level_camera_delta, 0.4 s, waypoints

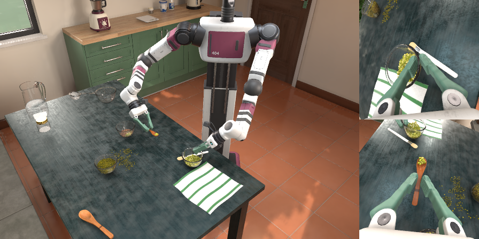R -165 868 1186, 53 60 -60, -75 0 -66, 8. L 76 913 1062, -74 67 7, 34 28 90, 3. Camera 963, 0 57 82, 100 1 0

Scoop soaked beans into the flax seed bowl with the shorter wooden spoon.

R443501545500500500497 L500499500499500500497
